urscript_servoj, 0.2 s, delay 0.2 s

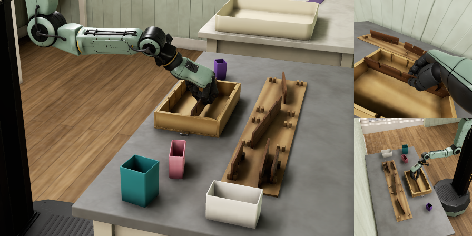R joints 4 -1 96 19 -54 2, 597 60 56, 9 34 -94, 99 -9 6, 1, tips 20 46 148, 30 67 149, 9 66 149, -14 52 67. Torso joints 761. Base. Camera 843 -1554 748, -18 89 -42, 98 21 2
servoj([0.0671, -0.0168, 1.6797, 0.3267, -0.9455, 0.0375])
rq_move(253)
set_thumb([0.020, 0.046, 0.148])
set_index([0.030, 0.067, 0.149])
set_middle([0.009, 0.066, 0.149])
set_ring([-0.014, 0.052, 0.067])
set_torso([0.761])
set_base([0.000, 0.000, 0.0000])

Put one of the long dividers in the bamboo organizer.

servoj([0.0517, -0.0191, 1.6697, 0.3126, -0.9249, 0.0471])
rq_move(255)
set_thumb([0.021, 0.061, 0.143])
set_index([0.029, 0.059, 0.147])
set_middle([0.008, 0.058, 0.145])
set_base([0.000, 0.000, -0.0003])
